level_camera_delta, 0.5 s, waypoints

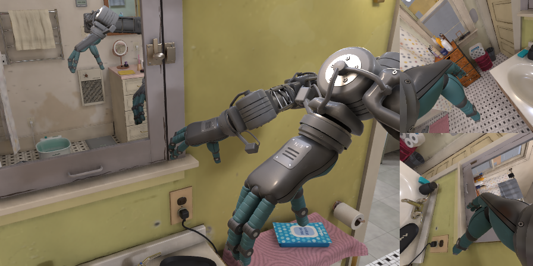R -13 408 829, -17 85 50, -98 -17 -5, 96, tips 15 -12 123, 21 106 124, 4 106 125, -13 107 122. L 94 309 397, 0 100 0, 88 0 47, 96, tips 15 12 123, 21 -106 124, 4 -106 125, -13 -107 122. Camera 1645, 0 38 92, 100 0 0

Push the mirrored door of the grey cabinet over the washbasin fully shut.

done
